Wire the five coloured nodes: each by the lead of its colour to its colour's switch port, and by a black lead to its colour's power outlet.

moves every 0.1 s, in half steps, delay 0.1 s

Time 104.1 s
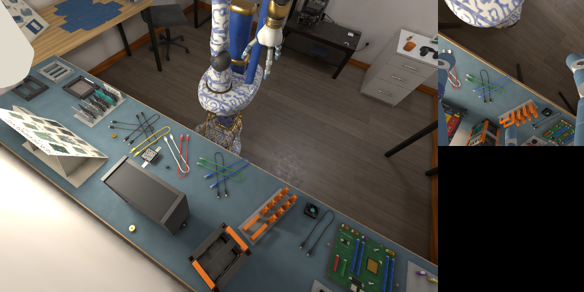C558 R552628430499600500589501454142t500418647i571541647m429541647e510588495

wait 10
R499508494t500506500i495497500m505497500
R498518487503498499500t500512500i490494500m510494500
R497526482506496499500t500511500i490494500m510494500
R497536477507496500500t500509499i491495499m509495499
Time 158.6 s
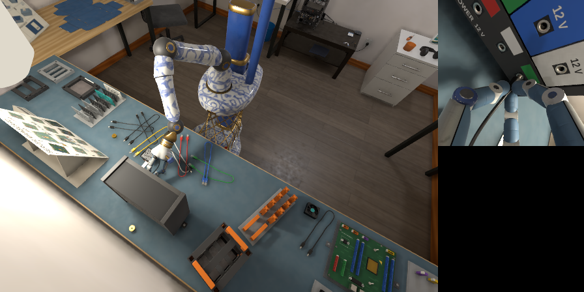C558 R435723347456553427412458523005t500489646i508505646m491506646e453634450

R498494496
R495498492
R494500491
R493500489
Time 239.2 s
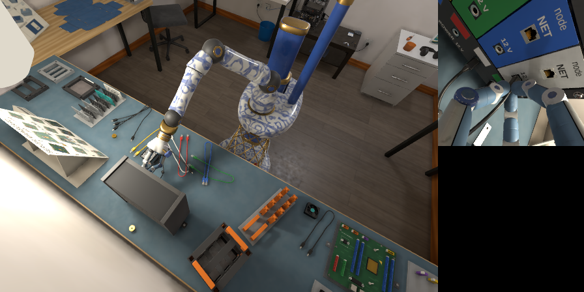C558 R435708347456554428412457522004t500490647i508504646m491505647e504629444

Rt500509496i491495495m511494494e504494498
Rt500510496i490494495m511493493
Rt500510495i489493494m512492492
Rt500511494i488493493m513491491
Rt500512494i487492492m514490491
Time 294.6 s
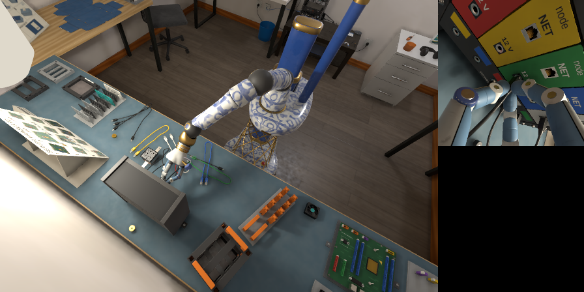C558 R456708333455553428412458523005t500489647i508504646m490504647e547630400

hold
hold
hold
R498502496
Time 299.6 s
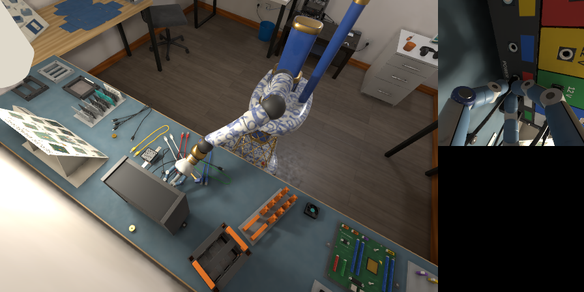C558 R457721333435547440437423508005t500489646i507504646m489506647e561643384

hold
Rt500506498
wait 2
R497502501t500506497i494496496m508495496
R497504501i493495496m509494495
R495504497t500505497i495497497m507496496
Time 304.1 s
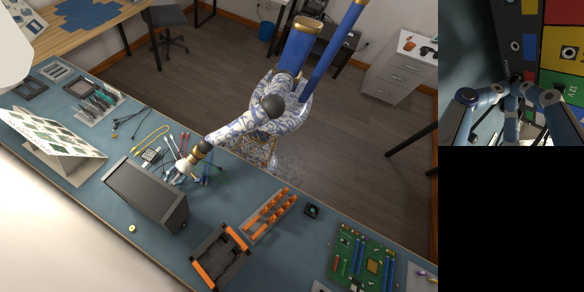C558 R457722333435547440437423508002t500490647i506503647m491505647e561643384

R498500499i495497500
R495498492t500505497i495497496m505497497
R493500489t500507496i492496494m508495495
R491502488
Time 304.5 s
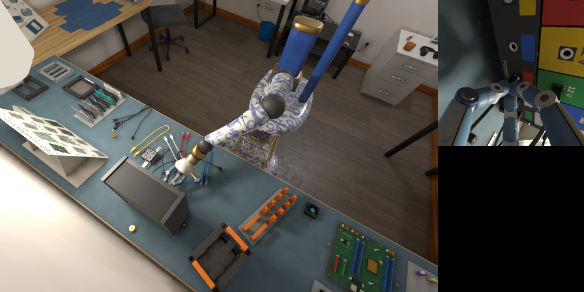C558 R457721333435547440437423508000t500491646i504501646m491504646e561643384

R491502485m509497496
R490504482t500506498
R489504479
R486506477
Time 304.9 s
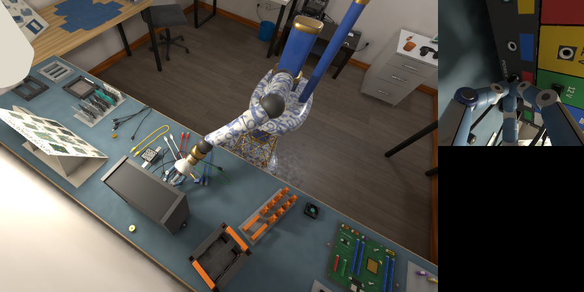C558 R456721333435548441437423507000t500491646i504501646m491503646e560644384

R485506474
hold
hold
hold
R492504486497498501500
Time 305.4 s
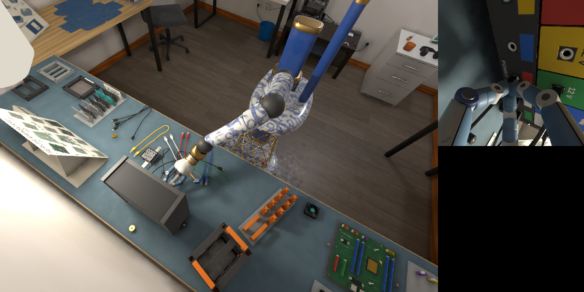C558 R456721332435548441436423507000t500491646i504501646m491503646e560644384

R499502494
R502500501
R504500505
hold
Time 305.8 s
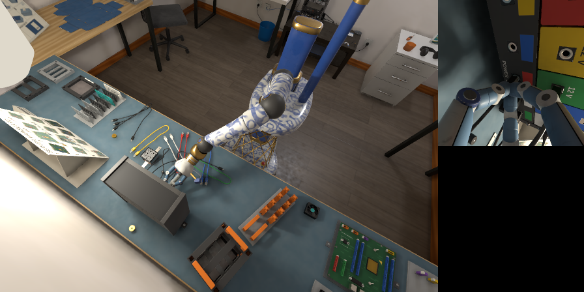C558 R457721333435548440436423507000t500493646i503501646m491505647e561643384

Ri493497496m509495496
Rm508496496
Rt500505497m508495495
Rt500506497i491495495m509495495
Rt500508496i489494494m510494494
R499500497
R496498491
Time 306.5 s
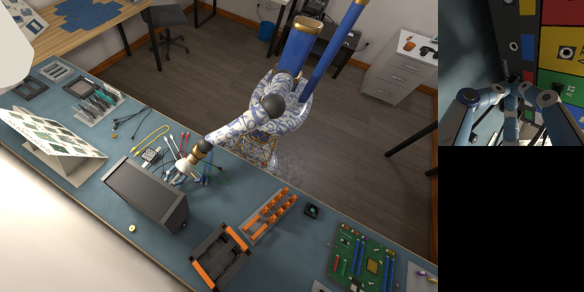C558 R457721333435547440437423508000t500492646i504503647m493504646e561643384

R494498487i489493493
R494500487t500510495i487492491m513494493
R493502484t500512493i485491489m515494491
R492502483t500513492i483490488m516493490
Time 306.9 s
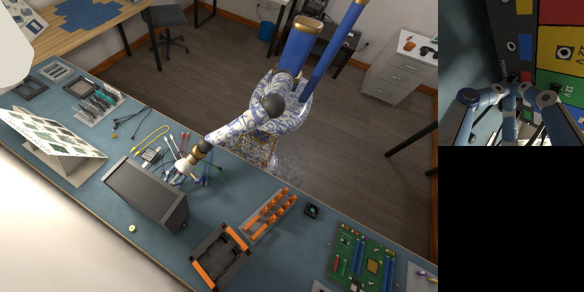C558 R457721333435548441437423508000t500492647i504502646m492502645e561643384

R491504480t500509496i489493493m511496495
R489504477t500506497i493496496m507499497
R487504476
R486504473
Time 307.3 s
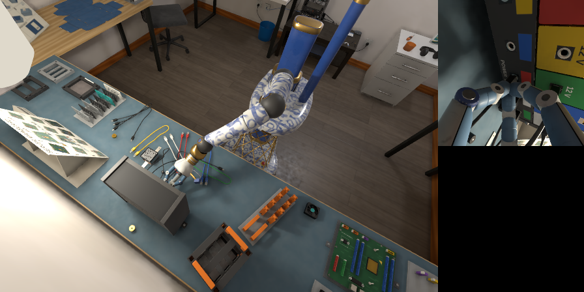C558 R456721332435548441436423507000t500491646i504502647m491501645e560643384

R484506472
hold
hold
R486506473
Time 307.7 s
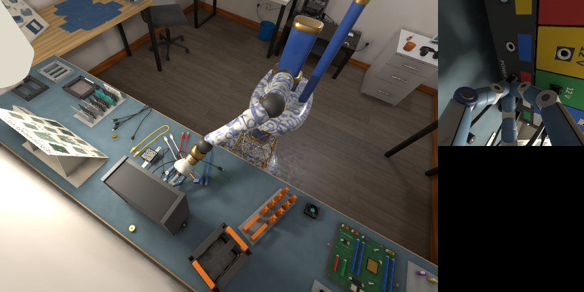C558 R456721332435549441436423507000t500490646i504502647m491501644e560643384

hold
hold
R493502484
R501500494
R504502500
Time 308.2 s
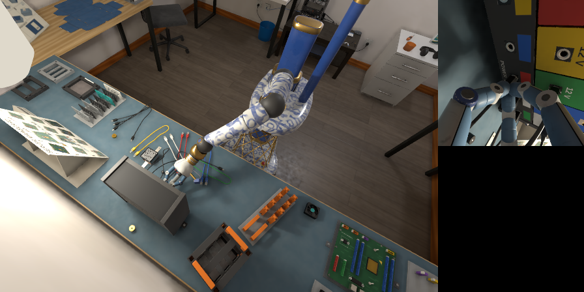C558 R456721332435549441436423507000t500491646i504502647m491501645e561643384

R506500506m509499497
Rt500507497i491494494m510497496
Rt500508496i490493493m510496495
Rm510496495
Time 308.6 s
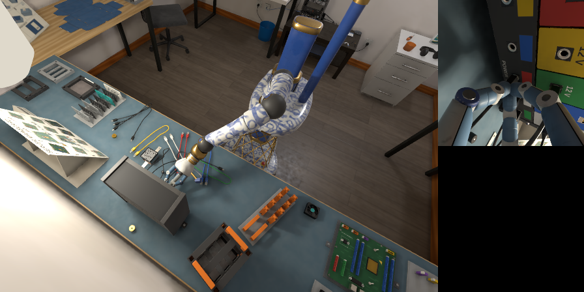C558 R457721333435548440436423507000t500492646i504503647m492502646e561643384

hold
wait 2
R502500501
R502502501
hold
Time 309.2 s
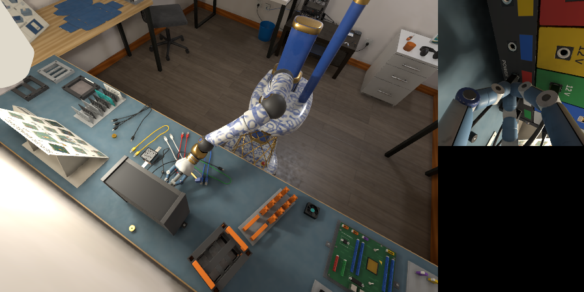C558 R457721333435547440437423508000t500492646i504503647m492502646e562643384

Rt500510495i487492491m512495493
Rt500511494i485491490m514494492
Rt500513493i483490488m516493490
Rt500511494i486491489m514494491
Rt500502497i496497495m506499496
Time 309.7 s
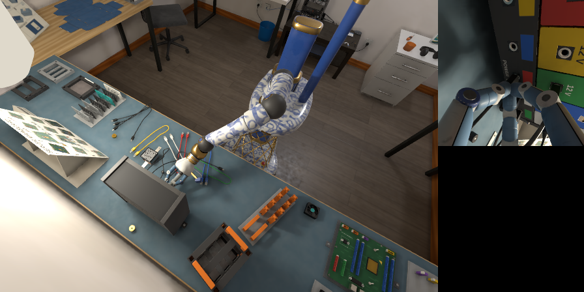C558 R457721333435547440437423508000t500493646i504503647m493502645e562643384

Rt500493500i507503499m496505500
Rt500490500i512506500m492507501
Rt500492501i510505501
hold
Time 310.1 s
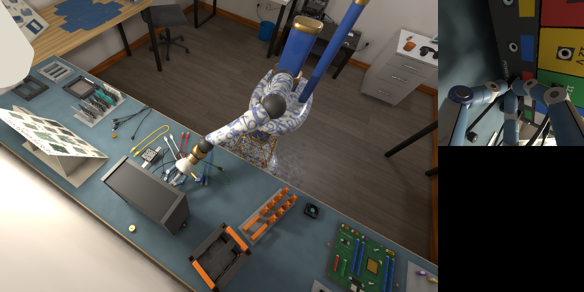C558 R458721333435547440436423507016t500483646i513508646m487508646e562643384

hold
hold
R509490508
R526472523
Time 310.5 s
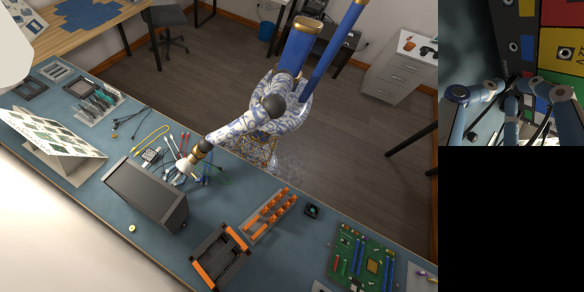C558 R458720334435548440436423508020t500482646i515509647m485509646e562642384

R536460534
R538458537e530444516
R535462535e528448519
R535464531e528452519
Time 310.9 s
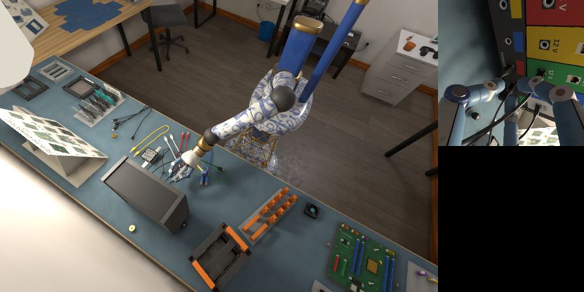C558 R466712341435547440437423508020t500482646i515509647m484509646e569631386

R532466529
R527468526
R523472524
R520478517m501499500
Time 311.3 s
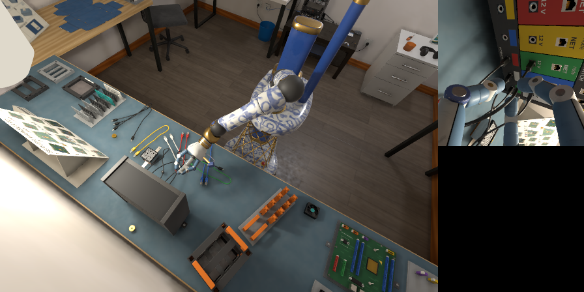C558 R472706347436547440436423508020t500482646i515509647m484509646e574623390

R513486513
hold
hold
hold
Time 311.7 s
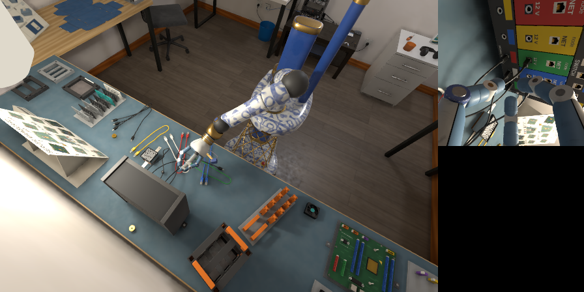C558 R474704348436547440436423508019t500482646i515509647m485508646e575621391

hold
R506488506t500497500i502502500m497502500
R513474510
R509450508i502501500
R500434500
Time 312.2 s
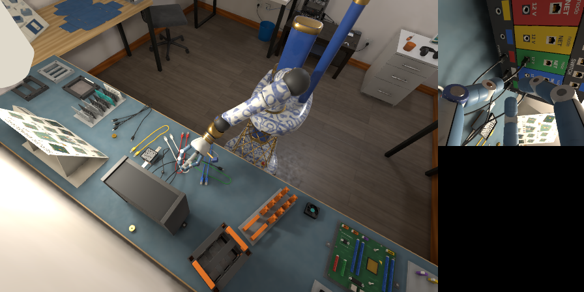C558 R475701350436548440436423508024t500480646i517510647m483510646e577617395

R494430494
R493438493
R493452493
R494468494
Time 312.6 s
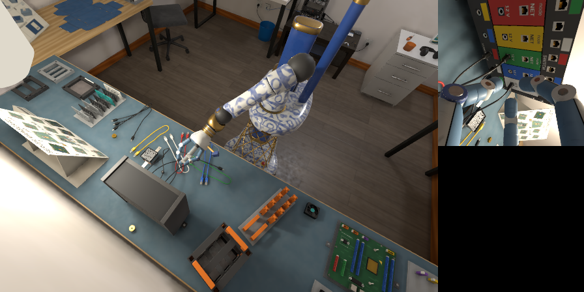C558 R474687349435548440436423508025t500479646i518510647m482510646e578609402

R498484496
R500494500
hold
hold
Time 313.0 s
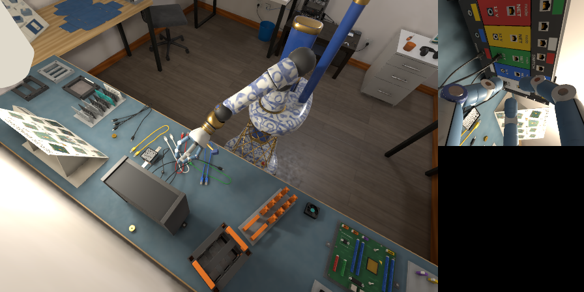C558 R474684348436548440436423508025t500479646i518510647m482510646e578608404

hold
B501493500
B503481500
B505466500
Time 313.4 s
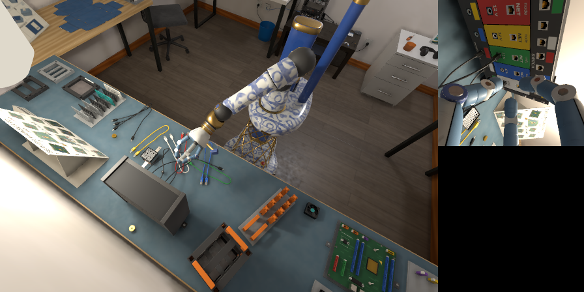C558 R471684349435547440437423508025t500479646i518510647m482510646e575608405

R494502501 B506455500
B507447501
B508443501
B508444500
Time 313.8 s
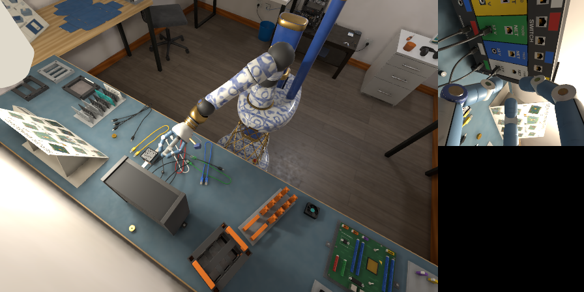C558 R451684356436548440436423508025t500479646i518510647m482510646e555608412

B507448500
B506455500
B505466500
B503479500
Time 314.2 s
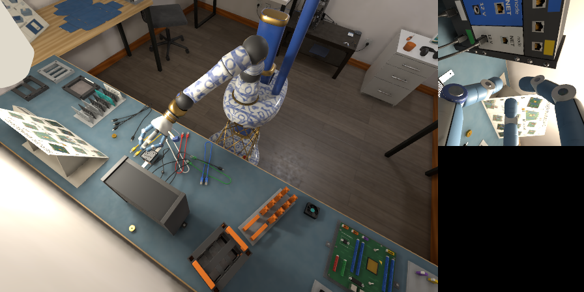C558 R432684363436548440436423508025t500479646i518510647m482510646e537608418

hold
hold
hold
hold
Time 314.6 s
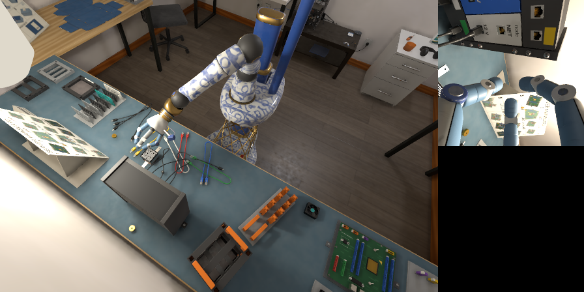C558 R431684363436548440436423508025t500479646i518510647m482510646e535608419

hold
hold
R496506514499498497500
R488512530500496493500
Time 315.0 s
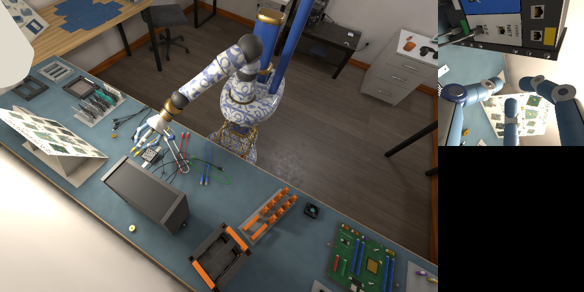C558 R430684364436548440436424507025t500479646i518510647m482510646e534608419

R477524549498494487500
R469536563498492485500
R455552581498490480500
R445560593499488476500
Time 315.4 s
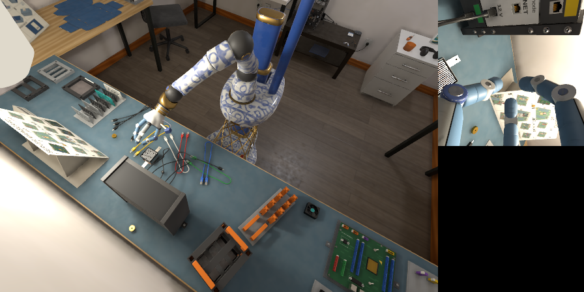C558 R424692376445553436428431505025t500479646i518510647m482510646e522608423

R441564600500486474500
R441566600501486472500
R442568598501486472500
R443568597500488474500
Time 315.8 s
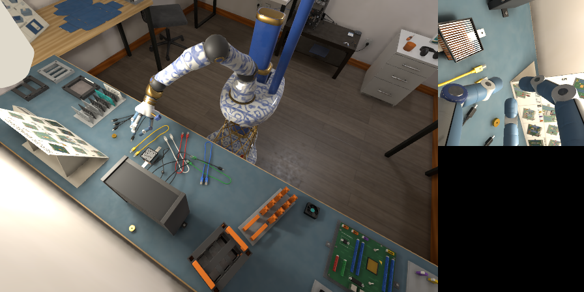C558 R413706397463563431416447497025t500479646i518510647m482510646e500619429

R448564585500488477500e406578534
R454560571501490479500e421576534
R462558554500492484500e435570533
R470552538500494488500e450560528
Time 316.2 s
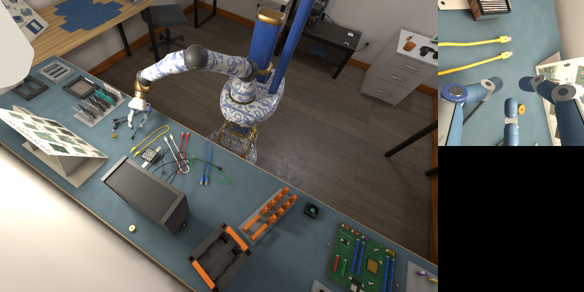C558 R403719413478568430409460490025t500479646i518510647m482510646e483634437

R481542516e469544516
R489530503499500497500e484528507
R496516500e493516500
hold
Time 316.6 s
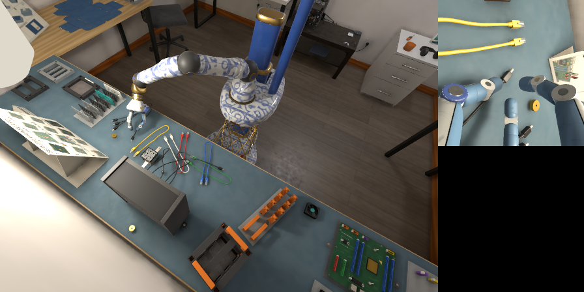C558 R401726415482568429408464489025t500479646i518510647m482510646e478641439

hold
hold
R498504492500498500500
R496510483500496500500
R492518474502494501500
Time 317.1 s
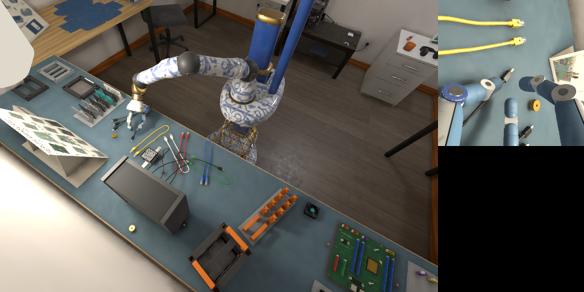C558 R400727414482568429408464488025t500479646i518510647m482510646e477643439

R491522469502494501500
R493526470501494498500
R495524478
R496522488500498500500
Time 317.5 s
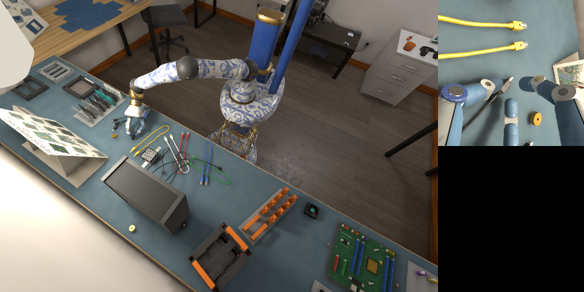C558 R399732408486569429408464483025t500479646i518510647m482510646e476649438

R499518494
hold
Rt500499501
hold
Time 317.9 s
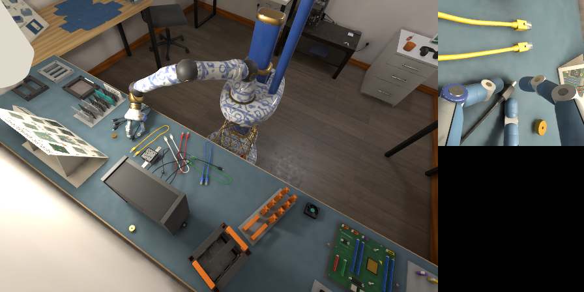C558 R399734407486569429408464483024t500481646i518510647m482511646e475650438

hold
Rt500503501i496498500m504497500
hold
Rt500504500i496498500
R498504499t500504500i495497500m504497500
Rt500501500i497498499m503498499
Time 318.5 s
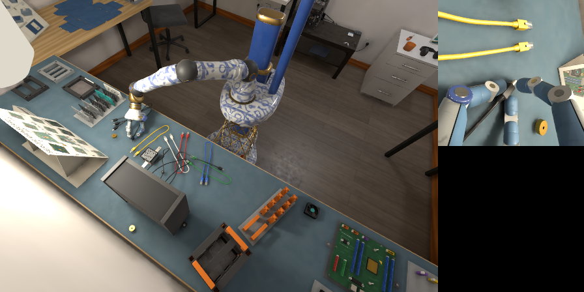C558 R398735407486569429408464483015t500486646i513508647m486508647e475650438

Rt500505497i492495495m508495495
Rt500510494i487493491m514492491
Rt500511494i488493492m514491491
Rt500508496i495497497m509491494
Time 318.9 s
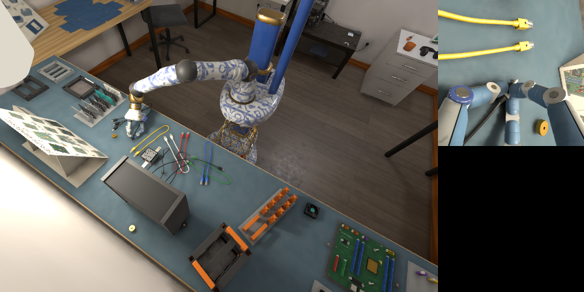C558 R398735407486569429408464483004t500488645i504502641m490508645e475650438

Rt500506498i500500501m507491496
Ri501501502
Rm507491495
Rm507490495
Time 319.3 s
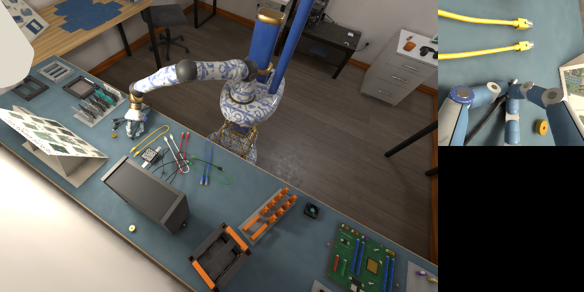C558 R398735407486569429408464483005t500488645i504503642m489508646e475650438

Ri499499499
hold
R499500497t500504498i501500500m504492496
Ri502501501m503492497
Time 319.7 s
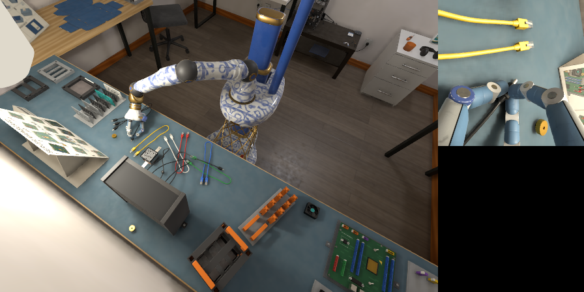C558 R398735407486569429408464483005t500487645i504502642m489508646e475650438

Rm503493497
Rt500504498i502501501
hold
R500498500
